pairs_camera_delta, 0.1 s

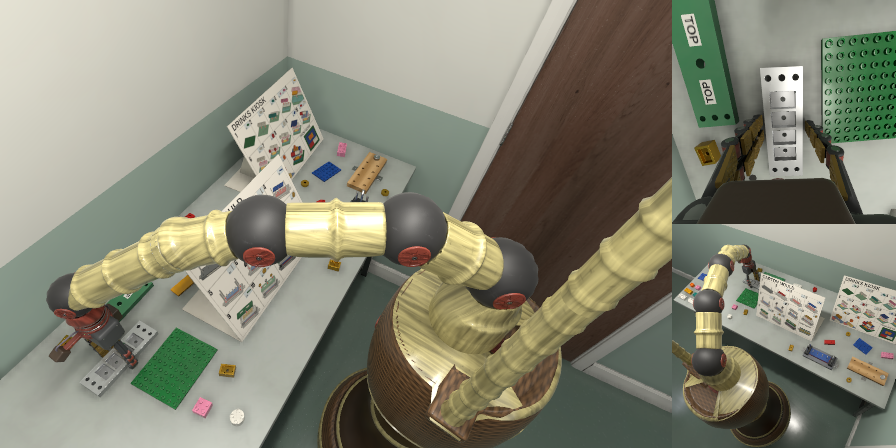R -519 312 944, -11 65 75, 88 42 -23, 68. Base. Camera 993, 11 -65 -75

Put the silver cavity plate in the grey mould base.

position x=-1 y=+0 z=+0 rotation rx=+0.0 ry=+0.1 rz=-0.1 grip=-40 | base forward=+0 left=+0 turn_left=+0.0
